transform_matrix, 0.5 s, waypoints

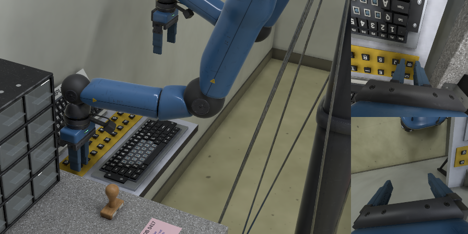R 511 -260 146, 0 0 -100, 0 100 0, 94. L 488 300 27, 0 0 -100, 0 100 0, 25. Base. Camera -233 1360 952, 33 -79 -52, -91 -42 5
right matrix: -1.000 0.000 -0.001 0.511 0.000 1.000 0.000 -0.260 0.001 0.000 -1.000 0.146; gripper: 0.094
left matrix: -1.000 0.000 0.005 0.488 0.000 1.000 0.001 0.300 -0.005 0.001 -1.000 0.027; gripper: 0.025
base: 0.000 0.000 0.000

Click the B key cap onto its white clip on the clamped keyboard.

right matrix: -1.000 0.000 0.000 0.511 0.000 1.000 0.000 -0.259 0.000 0.000 -1.000 0.146
left matrix: -1.000 0.000 0.000 0.488 0.000 1.000 0.000 0.300 0.000 0.000 -1.000 0.027; gripper: 0.014
